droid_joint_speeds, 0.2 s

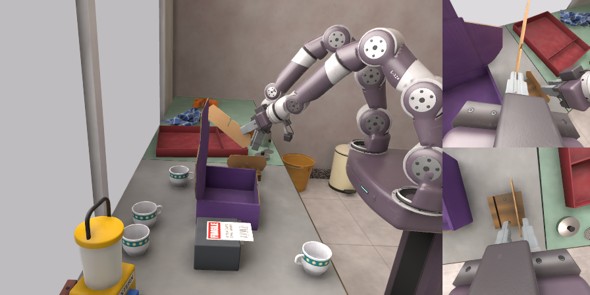R joints 15 16 22 106 12 22 -30, 459 -275 118, 25 2 -97, 8 -100 0, 26. L joints -39 17 22 99 -164 12 168, 505 -152 218, 66 -46 -60, -56 -83 2, 2. Torso joints 615. Base. Camera 547 954 566, 3 -93 -36, -100 -6 6

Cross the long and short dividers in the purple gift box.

[-0.02, 0.01, -0.01, 0.00, -0.06, -0.01, 0.08, 0.72, -0.01, 0.01, -0.02, 0.01, 0.05, 0.01, -0.05, 1.00, 0.000, 0.000, 0.000, 0.00]
